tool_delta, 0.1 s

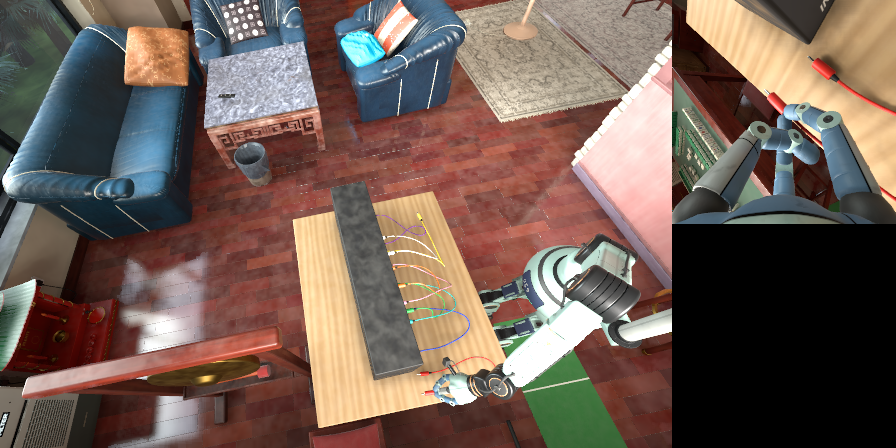R 230 1190 28, -60 80 -9, 79 60 13, 14, tips 0 28 102, 7 4 146, -7 5 146. Base. Camera 1254, -8 86 51, 100 9 0

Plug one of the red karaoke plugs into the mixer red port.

R503492487502500499504t500500500i482499490m518499490
